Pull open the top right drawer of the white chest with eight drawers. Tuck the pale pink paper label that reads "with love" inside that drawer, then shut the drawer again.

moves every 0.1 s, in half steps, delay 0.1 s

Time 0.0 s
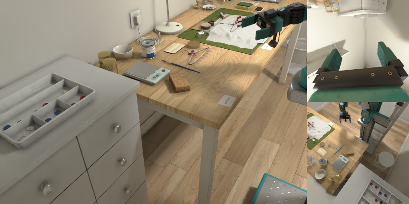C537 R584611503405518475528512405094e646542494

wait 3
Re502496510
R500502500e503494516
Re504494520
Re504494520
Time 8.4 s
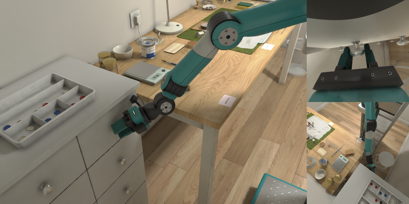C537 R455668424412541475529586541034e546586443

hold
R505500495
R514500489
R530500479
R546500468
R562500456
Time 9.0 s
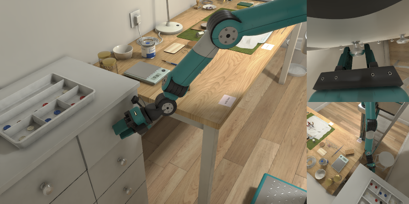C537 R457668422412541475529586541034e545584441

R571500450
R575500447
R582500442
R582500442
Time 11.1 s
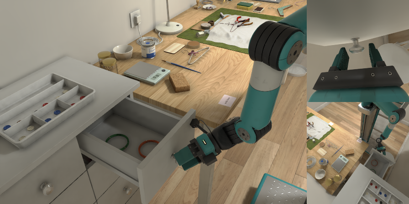C537 R508668387412541474528587541054e562575391

R528486515503500495500
R540478524507500492505
R553470536514498487500
R557468547519498484508
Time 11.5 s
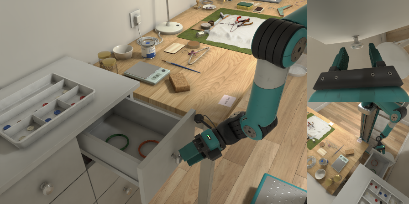C537 R514665390414544475530585543055e563572389

R557466557522498479500
R557468566524496477504
R555466574526496476500
R554468580528496476504
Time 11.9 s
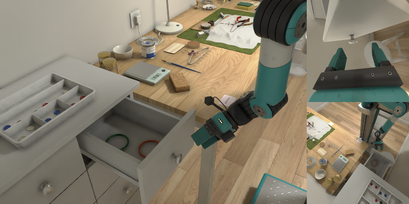C537 R525658401421558480540573555067e562557392

R552470581526496476500
R551472585526496476505
R550478590526496476500
R546484592525496474504
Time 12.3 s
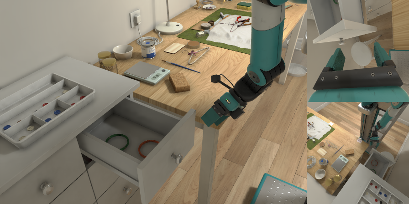C537 R536652418432573491549554568076e557541406

R543488595523496475500
R541492598523496475500
R542496601523496475500
R540502600522494477503
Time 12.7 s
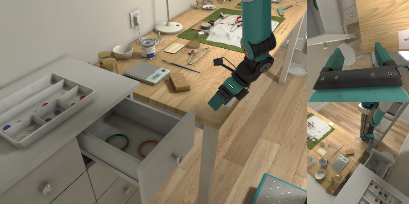C537 R545649437446584503554532577080e554532427

R539508596522494477500
R538518590521494475500
R532528571518494480500
R526540554513496485500
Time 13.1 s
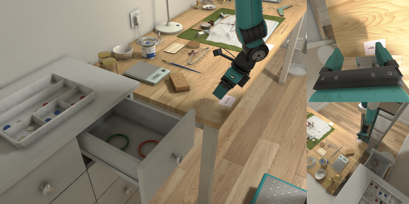C537 R553650457460591514554511583083e553530447

R517544533508498490500
R510544518505498493500
R501532506
R500520502
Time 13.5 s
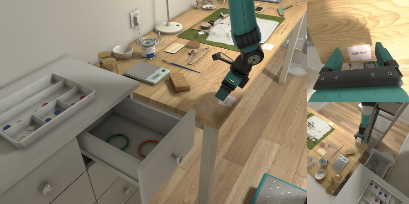C537 R557659465467593519553501585083e550539454

R500508500
hold
hold
hold
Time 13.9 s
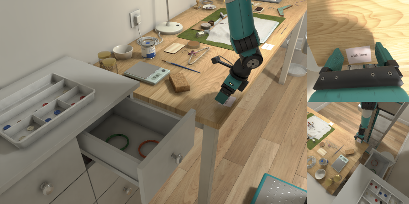C537 R557662465468593520552500585083e549542454

R502504498
R501508496500502500500
R501512496
R501512496
R502512498
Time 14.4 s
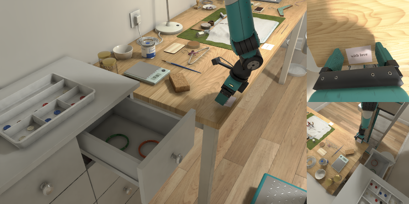C537 R557663465468593520553500585083e548543453

R502510500
R500510500
R500500500
hold
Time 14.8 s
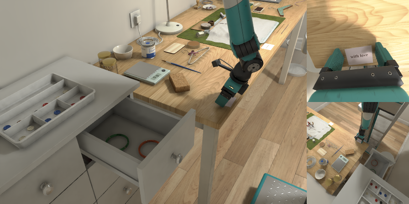C537 R557665464468592520553500585083e547545452

hold
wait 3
R500502500
R500502500500500500461
hold
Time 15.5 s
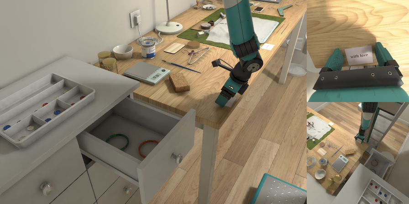C537 R558665464468593520553500585083e547545452

hold
R500502502500500500496
hold
hold
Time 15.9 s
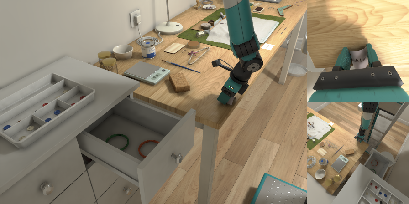C537 R558665464468593520553500585043e547545452

R500500500
R500490500
R500474500
R500454500
R500442500
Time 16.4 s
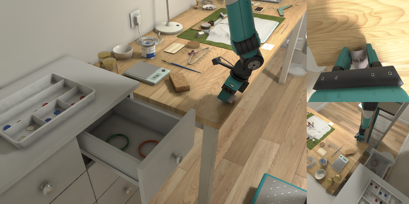C537 R558661464468593520553500585043e548543452

R500440500
R500450500
R500470500
hold
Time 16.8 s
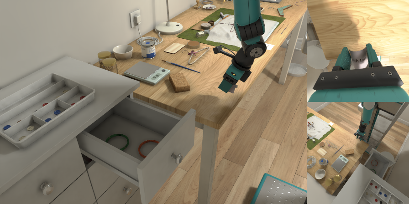C537 R558650464468593520553500585043e553530452

hold
R487498495
R471496488
R446490477500502502500
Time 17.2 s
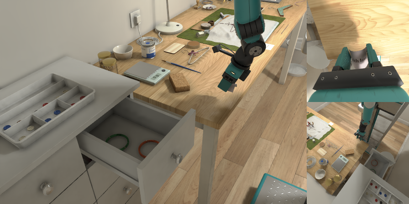C537 R556649464468593520553500585043e554528451

R424486469
R408484460500500502500
R403484457502500502500
R398482454503502503500
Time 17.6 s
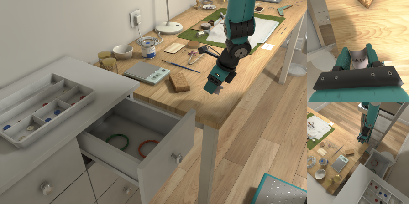C537 R543647458467592521554500584043e556524443

R398482452
R398482452
R402482451500500502500
R402484451503502503500
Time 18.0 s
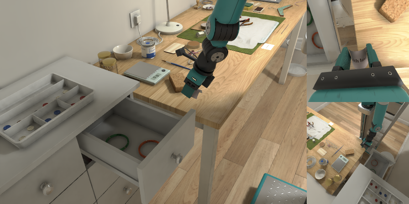C537 R519643447466591522555500584043e557523434

R401486450503502503500
R401486450501502504500
R403488449
R405490449501500504500
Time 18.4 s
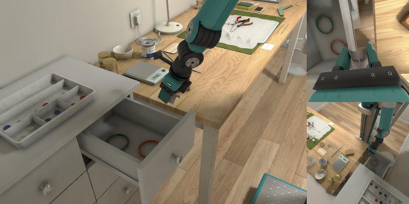C537 R499640437465590524556500583043e556527428

R408496450503502503500
R410508454
R419524466501502504500
R432546480
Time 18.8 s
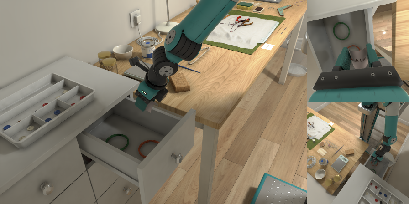C537 R480641427464590525557500582043e552538422

R450564494
R465580508
R474588514
R479590517
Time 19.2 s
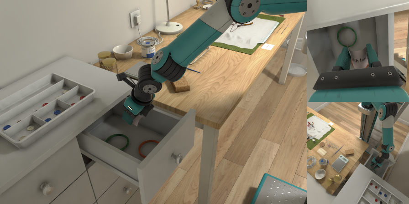C537 R470654426463589526557500582043e548558421

R481586516
R484568514
R488554511
R491532506
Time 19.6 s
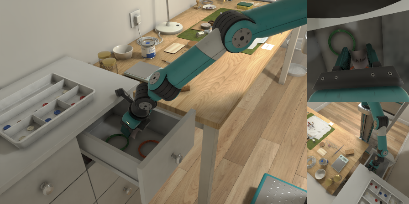C537 R466670429463589526557500582043e547579423

R495520503500500502533
R498506500
hold
R500502500
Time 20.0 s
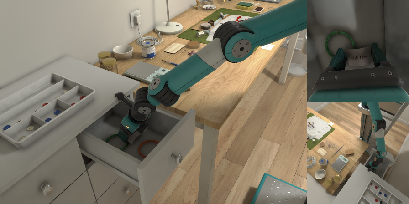C537 R466674429462589526557501582075e548587424

hold
hold
hold
R502488498
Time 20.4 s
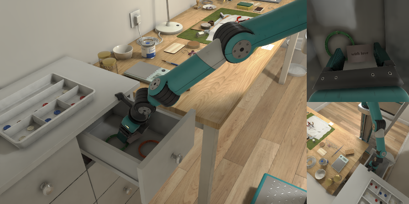C537 R465674429462589526557501582076e548587424

R505474497
R512452491
R518434488
R523414481
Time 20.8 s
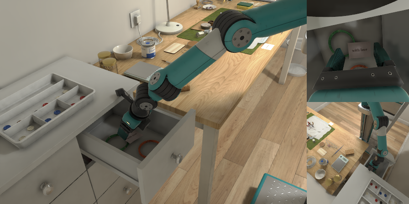C537 R467667428462589526557501582076e547579423

R530408479500500498500
R538416469
R548426459
R560440446500500498500
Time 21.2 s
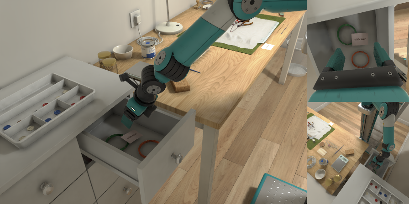C537 R474650423462589525557501582076e548556420

R571450440
R576462435
R581468430500500498500
R579480430
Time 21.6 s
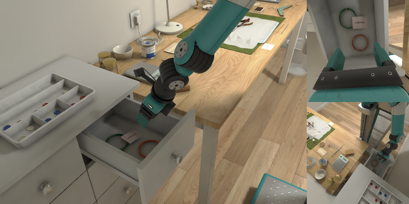C537 R489640410462589525557501582076e555539412

R579490428
R579506428502500498500
R570522436
R556544447
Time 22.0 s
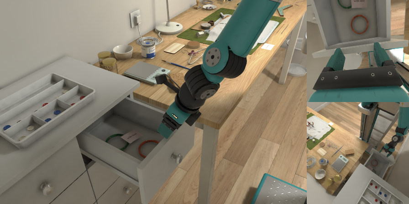C537 R505639396463590525557500582076e564532402

R538562459
R514570481
R491564498
R467548519500498502500
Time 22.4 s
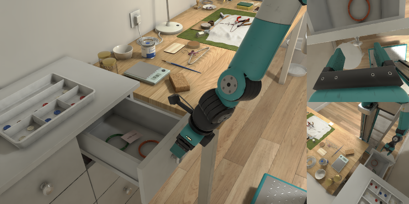C537 R511651389464590526557500582076e566540393

R451530531501494506500
R435514542504490507500
R500504500500500500500
R498504502500500500500
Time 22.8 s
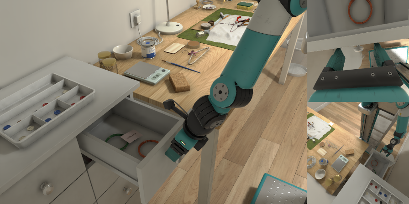C537 R507655391463589526556500583076e563545394

hold
hold
R500498500
hold
R497500503
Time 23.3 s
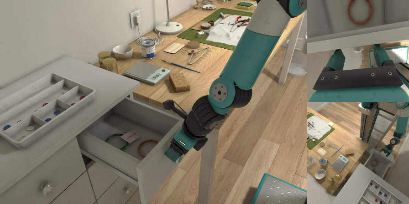C537 R507656391463589526556500583076e563546394

R491502506
R490502508
R488502509
R488504509
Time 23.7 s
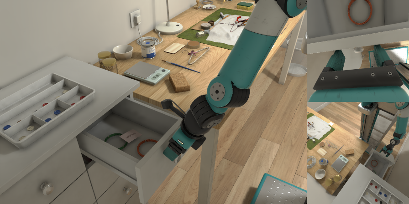C537 R506656392463589526556499583076e562546395

R489504506
R493502506
hold
hold
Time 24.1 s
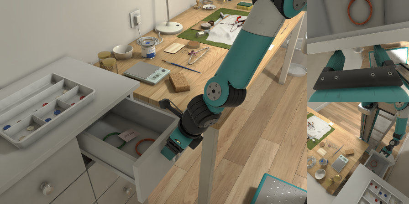C537 R504656393463589526557499582076e561547396

hold
R497500503
R493502506
R484502512500498502500
R473504518501496504500
